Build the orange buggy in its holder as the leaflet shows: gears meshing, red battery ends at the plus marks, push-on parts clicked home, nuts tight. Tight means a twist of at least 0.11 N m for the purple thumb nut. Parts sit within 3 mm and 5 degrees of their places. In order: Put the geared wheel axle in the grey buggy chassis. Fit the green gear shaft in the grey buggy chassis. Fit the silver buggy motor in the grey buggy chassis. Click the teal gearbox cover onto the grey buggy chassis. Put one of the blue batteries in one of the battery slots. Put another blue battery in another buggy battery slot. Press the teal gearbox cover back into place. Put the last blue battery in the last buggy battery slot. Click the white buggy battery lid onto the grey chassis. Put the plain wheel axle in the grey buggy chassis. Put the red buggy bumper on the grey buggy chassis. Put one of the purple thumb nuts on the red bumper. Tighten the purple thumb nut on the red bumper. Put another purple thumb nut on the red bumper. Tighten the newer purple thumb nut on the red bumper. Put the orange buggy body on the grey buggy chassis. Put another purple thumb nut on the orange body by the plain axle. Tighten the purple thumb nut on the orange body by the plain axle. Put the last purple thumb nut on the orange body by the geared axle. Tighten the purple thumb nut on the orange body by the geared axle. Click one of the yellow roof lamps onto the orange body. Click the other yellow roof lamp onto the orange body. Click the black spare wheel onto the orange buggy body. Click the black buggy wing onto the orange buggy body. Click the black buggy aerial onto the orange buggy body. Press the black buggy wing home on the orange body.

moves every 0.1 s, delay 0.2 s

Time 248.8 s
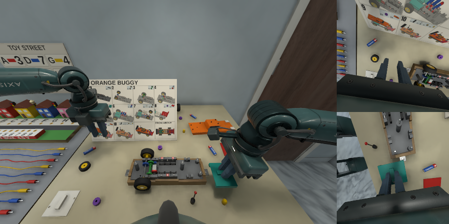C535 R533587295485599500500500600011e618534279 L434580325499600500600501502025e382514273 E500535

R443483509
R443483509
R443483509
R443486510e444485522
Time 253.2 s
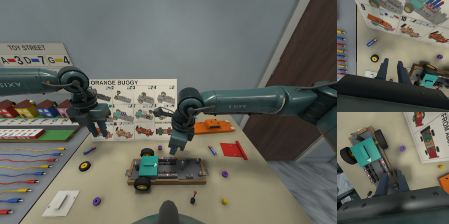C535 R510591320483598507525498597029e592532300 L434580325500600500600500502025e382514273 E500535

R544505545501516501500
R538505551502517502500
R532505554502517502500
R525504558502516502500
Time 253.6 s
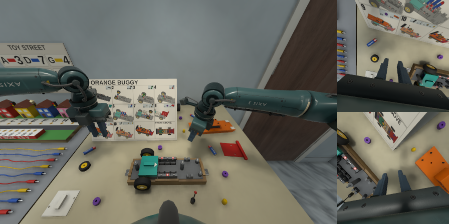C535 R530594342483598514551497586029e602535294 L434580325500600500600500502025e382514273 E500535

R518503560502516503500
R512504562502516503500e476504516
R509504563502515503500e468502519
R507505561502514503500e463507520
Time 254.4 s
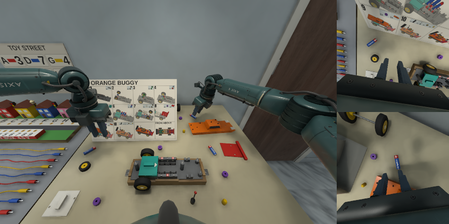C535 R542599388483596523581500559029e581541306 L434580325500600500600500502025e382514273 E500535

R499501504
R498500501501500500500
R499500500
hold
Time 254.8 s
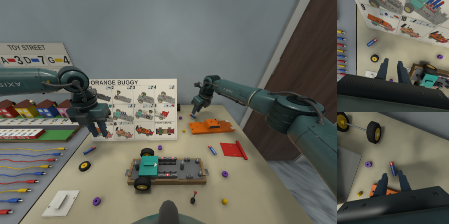C535 R541600389483596524581500558029e578542307 L434580325500600500600500502025e382514273 E500535

R500501500
R499505502500498500500
R498511504500497500500
R497516505500497500500
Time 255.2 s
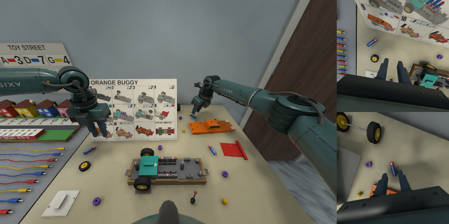C535 R542601390483596524581500559029e578543307 L434580325500600500600500502025e382514273 E500535

R498518505500498500500
R498515504
R498510503
R498506501
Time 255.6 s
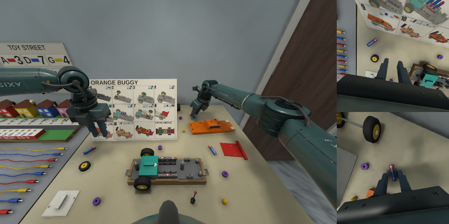C535 R541607392482596523579500562029e573547308 L434580325500600500600500502025e382514273 E500535

hold
hold
hold
R500500500500500500478
hold
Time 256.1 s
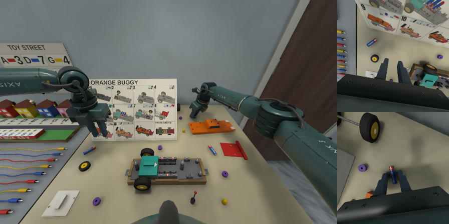C535 R540609392482596523579500562029e572548308 L434580325500600500600500502025e382514273 E500535

hold
hold
hold
hold
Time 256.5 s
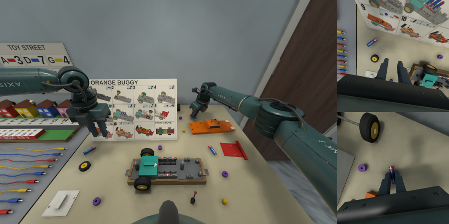C535 R540609392482596523579500562013e572548308 L434580325500600500600500502025e382514273 E500535

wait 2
R500492496
R499484490500502500500
R498481478500505500500
R496483466499507500500
R495484456499508500500
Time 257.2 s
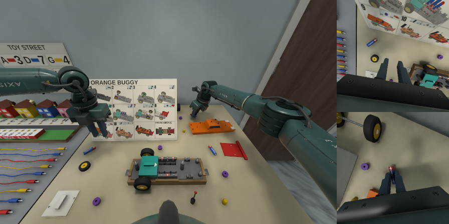C535 R540604387483596524581499559013e580544306 L434580325500600500600500502025e382514273 E500535

R494483448498509500500
R492481442498511500500
R490481439498512500500
R486482440499512500500
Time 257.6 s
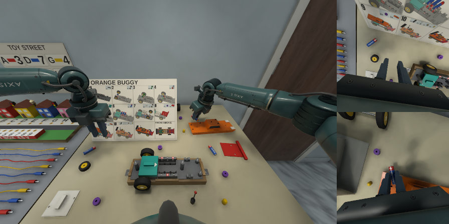C535 R537596366487596525588500547013e596537299 L434580325500600500600500502025e382514273 E500535

R482482441499512500500
R478481443499512500500e503481495
R475481445499512500500
R471481446499512500500
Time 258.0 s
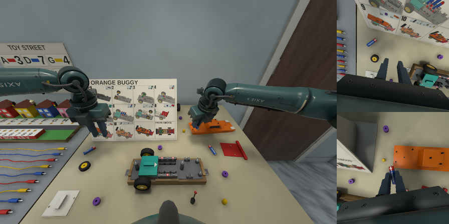C535 R531589344491596527594500533013e602530294 L434580325500600500600500502025e382514273 E500535

R467482448499512500500
R464486450499512500500
R463495451500512500500
R468508456500511500500e459488515
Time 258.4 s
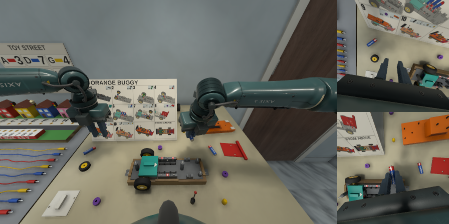C535 R518581322495596528599500516013e592523298 L434580325500600500600500502025e382514273 E500535

R477524469500508501500
R486533482500504501500
R494530492
R498520497500501500500
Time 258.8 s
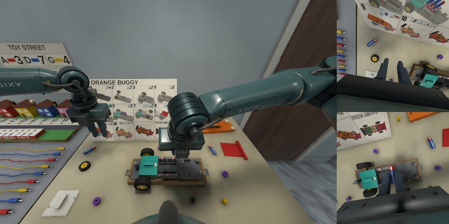C535 R506587306499596529600500502013e578522304 L434580325500600500600500502025e382514273 E500535

R500510499
hold
hold
R499503501
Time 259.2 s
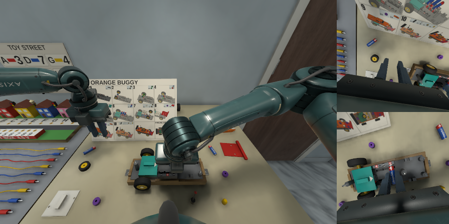C535 R505594304499596529600501501013e576525305 L434580325500600500600500502025e382514273 E500535

R498506501
R498508500
R499509500
R500510500
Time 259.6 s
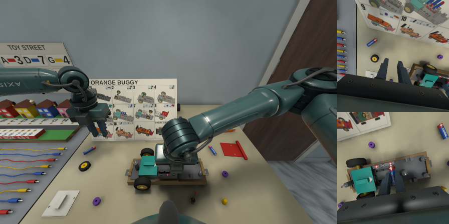C535 R504596304499596529600500501013e575526306 L434580325500600500600500502025e382514273 E500535

R500510500
R500508500499499500500
R500507500
hold
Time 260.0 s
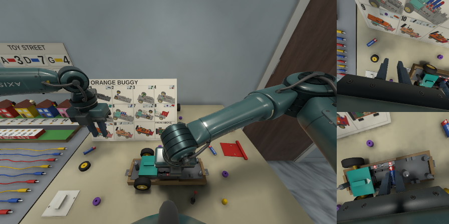C535 R504600304499596530600500501013e575529306 L434580325500600500600500502025e382514273 E500535

hold
R500502500
R500500500
R500499500
R500499500500499500510
R500499500500500500504
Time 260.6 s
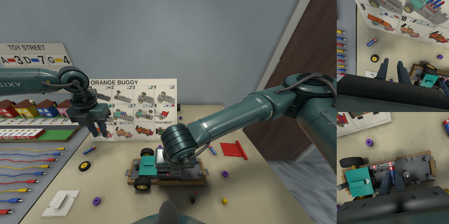C535 R504600304499596529600500501013e575529306 L434580325500600500600500502025e382514273 E500535

R500499500500500500500
hold
hold
hold
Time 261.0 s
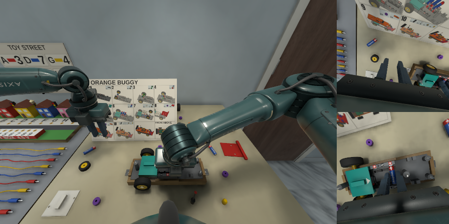C535 R504600304499596529600500502017e575529306 L434580325500600500600500502025e382514273 E500535

hold
R500492497
R501482495
R507470494499499500500
R515465497498498499500e521479489
R529474508495496499500e538488483
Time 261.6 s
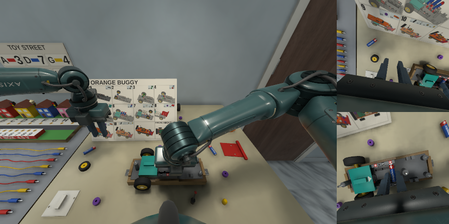C535 R505594303499596529600500502017e577525305 L434580325500600500600500502025e382514273 E500535

R542489520492493498500
R548503528491492498500
R548512531491493498512
R547517531491493498500
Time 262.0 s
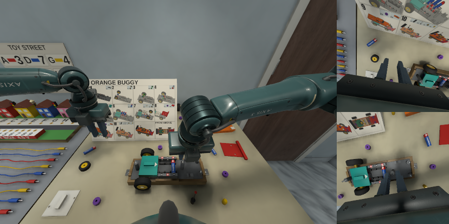C535 R519586308499598520600499510017e596524296 L434580325500600500600500502025e382514273 E500535

R547518531492492498500
R545519530492492499500
R541519527493493499500e515510488
R529517519495495499500
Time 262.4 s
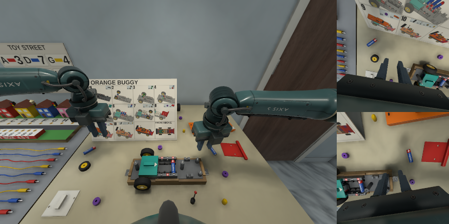C535 R541594323499600505598500522029e609532288 L434580325500600500600500502025e382514273 E500535

R516513511
R506507505
hold
hold
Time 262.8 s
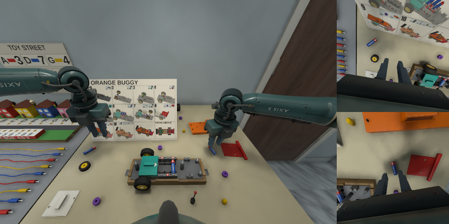C535 R550600328500600500596500526029e611535286 L434580325500600500600500502025e382514273 E500535

R499500500
hold
hold
R500506500499499500500
R501512500
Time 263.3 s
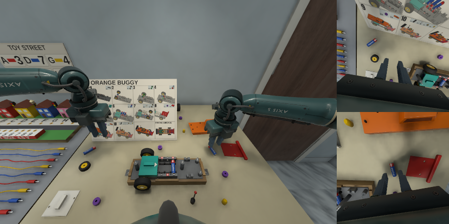C535 R550600328500600501597500526029e611535286 L434580325500600500600500502025e382514273 E500535

R501517500499499500500
R500518500
R500516499
R500511500
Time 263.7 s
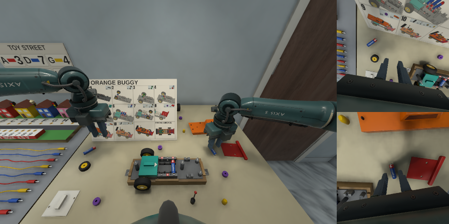C535 R550605328500600499596500528029e611538287 L434580325500600500600500502025e382514273 E500535

R500506500
hold
hold
R500500500500500500478
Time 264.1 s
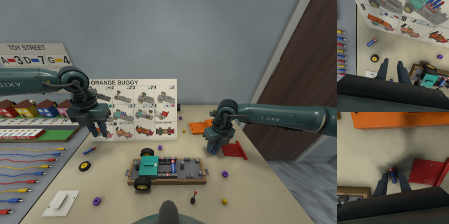C535 R550609328500600499596500528029e611539287 L434580325500600500600500502025e382514273 E500535

hold
hold
hold
hold
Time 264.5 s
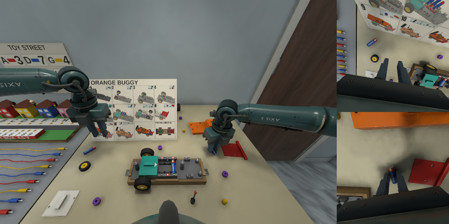C535 R550609328500600499596500528013e611539287 L434580325500600500600500502025e382514273 E500535

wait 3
R497492500
R490485499500501502500
R471480499500503507500
R454480498500505512500e489495510
